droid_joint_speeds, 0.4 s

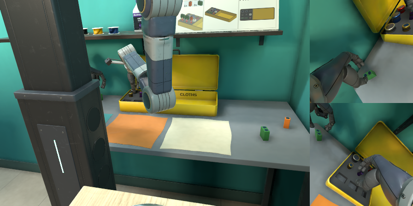R joints -39 12 -2 94 -22 -71 34, 456 34 107, 7 2 -100, 99 13 7, 30, tips 15 25 124, 24 69 126, 6 71 126, -10 41 66, -21 39 60. L joints 7 22 21 78 25 -77 -58, 535 289 76, 4 -1 -100, -88 47 -4, 37, tips 15 -21 125, 24 -73 126, 7 -73 125, -10 -40 66, -22 -39 59. Torso joints 600. Base. Camera -551 -370 480, 88 27 -39, 26 -96 -6

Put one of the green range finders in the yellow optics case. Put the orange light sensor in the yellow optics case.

[0.20, -0.54, 0.14, 0.59, 0.13, -0.01, -0.22, 0.66, 0.000, 0.000, 0.000, 0.000, 0.002, 0.000, 0.000, 0.000, 0.000, 0.000, 0.000, 0.000, 0.000, 0.000, 0.000, 0.01, -0.01, 0.00, -0.03, 0.01, 0.03, -0.02, 0.61, 0.000, 0.000, 0.000, 0.000, 0.000, 0.000, 0.000, 0.000, 0.000, 0.000, 0.000, 0.000, 0.000, 0.000, 0.000, 0.000, 0.000, 0.000, 0.000]
